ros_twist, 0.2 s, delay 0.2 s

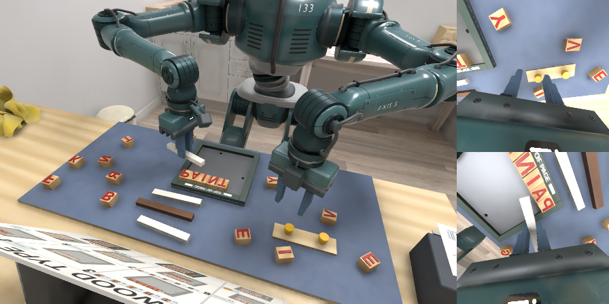R 439 -159 853, 0 -2 -100, 95 -33 0, 15. L 530 120 860, 0 -1 -100, 39 92 -1, 42. Base. Camera 894 75 1248, -76 -20 -61, -29 96 5

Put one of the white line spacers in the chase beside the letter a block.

right_twist: {linear: {x: 0.012, y: 0.101, z: -0.023}, angular: {x: -0.03, y: 0.02, z: 0.45}}
right_gripper: {position: 0.009}
left_twist: {linear: {x: 0.045, y: 0.151, z: -0.009}, angular: {x: 0.01, y: 0.04, z: -1.86}}
left_gripper: {position: 0.042}
cmd_vel: {linear: {x: 0.000, y: 0.000}, angular: {z: 0.00}}
